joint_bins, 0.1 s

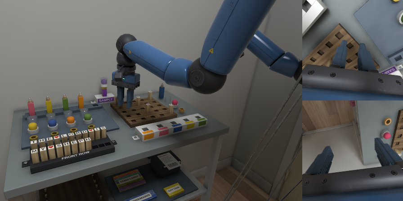R joints -19 5 117 0 -111 19, 455 -85 1028, 17 6 -98, -1 100 6, 94. L joints 17 12 91 0 -101 -67, 498 341 937, 2 1 -100, 77 64 3, 27. Torso joints 808. Base. Camera -182 630 1255, 79 -47 -38, -49 -87 6

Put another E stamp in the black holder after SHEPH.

128 128 128 128 128 128 255 117 135 118 127 132 159 74 128 128 128 128
